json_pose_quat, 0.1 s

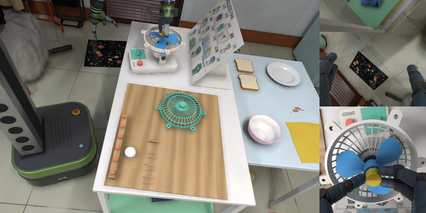R 625 -70 963, 2 5 -100, 22 97 5, 20, tips 0 -19 129, 12 18 130, -12 18 130. L 420 308 749, 37 11 -92, -89 -25 -39, 126, tips 0 75 145, 12 -74 147, -12 -74 147. Base. Camera 258 -885 1578, 28 55 -79, 94 -32 11
{"right": {"position": [0.625, -0.070, 0.963], "rotation": [0.010, 0.110, 0.994, 0.024], "gripper": 0.020, "thumb": [0.000, -0.019, 0.129], "index": [0.012, 0.018, 0.130], "middle": [-0.012, 0.018, 0.130]}, "left": {"position": [0.420, 0.308, 0.749], "rotation": [0.157, -0.781, 0.593, -0.118], "gripper": 0.126, "thumb": [0.000, 0.075, 0.145], "index": [0.012, -0.074, 0.147], "middle": [-0.012, -0.074, 0.147]}, "base": [0.000, 0.000, 0.000]}

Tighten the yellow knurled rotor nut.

{"right": {"position": [0.625, -0.069, 0.964], "rotation": [0.015, 0.396, 0.918, 0.024], "gripper": 0.005, "thumb": [0.000, -0.015, 0.128], "index": [0.012, 0.014, 0.128], "middle": [-0.012, 0.014, 0.129]}, "left": {"rotation": [0.158, -0.781, 0.593, -0.117]}}
